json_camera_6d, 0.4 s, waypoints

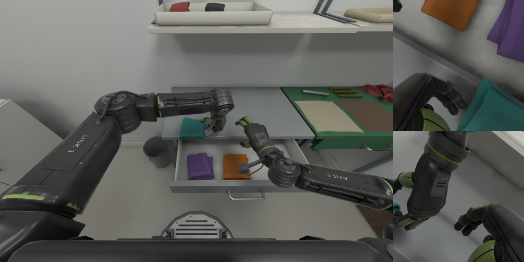R 187 11 552, -12 0 99, -13 -99 -2, 72, tips 15 3 124, 24 90 125, 7 90 125, -10 40 66, -21 39 59. L 46 -32 624, -54 -2 84, -73 -49 -48, 35, tips 14 -22 124, 24 -72 125, 7 -71 125, -10 -41 66, -21 -39 60. Base. Head 0 50. Camera 1280, 0 -64 -77
{"right": {"position": [0.187, 0.011, 0.552], "rotation": [-0.984, 0.136, -0.118, -0.135, -0.991, -0.020], "gripper": 0.072, "thumb": [0.015, 0.003, 0.124], "index": [0.024, 0.090, 0.125], "middle": [0.007, 0.090, 0.125], "ring": [-0.010, 0.040, 0.066], "little": [-0.021, 0.039, 0.059]}, "left": {"position": [0.046, -0.032, 0.624], "rotation": [-0.425, 0.870, -0.251, -0.728, -0.493, -0.477], "gripper": 0.035, "thumb": [0.014, -0.022, 0.124], "index": [0.024, -0.072, 0.125], "middle": [0.007, -0.071, 0.125], "ring": [-0.010, -0.041, 0.066], "little": [-0.021, -0.039, 0.060]}, "base": [0.000, 0.000, 0.000], "head": [0.000, 0.870]}

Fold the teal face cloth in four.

{"right": {"position": [0.186, 0.011, 0.552], "rotation": [-0.984, 0.137, -0.118, -0.136, -0.991, -0.019], "gripper": 0.073, "thumb": [0.015, 0.003, 0.124], "index": [0.024, 0.091, 0.125], "middle": [0.007, 0.091, 0.125], "ring": [-0.010, 0.041, 0.066], "little": [-0.022, 0.039, 0.060]}, "left": {"position": [0.049, -0.054, 0.581], "rotation": [-0.232, 0.937, -0.259, -0.864, -0.321, -0.388], "gripper": 0.039, "thumb": [0.015, -0.019, 0.124], "index": [0.024, -0.075, 0.125], "middle": [0.007, -0.074, 0.125], "ring": [-0.010, -0.041, 0.065], "little": [-0.021, -0.039, 0.060]}, "base": [0.000, 0.000, 0.000], "head": [0.000, 0.870]}
